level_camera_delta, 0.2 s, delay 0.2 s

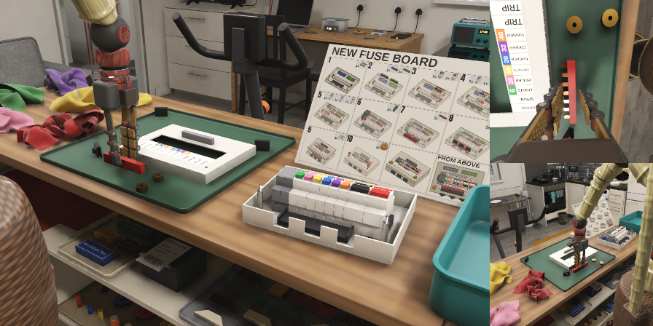R -288 442 1018, -1 100 -1, -56 -1 -83, 31. Base. Camera 480, 0 42 91, 100 0 0

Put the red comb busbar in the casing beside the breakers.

R499500499501500500477 B500500500
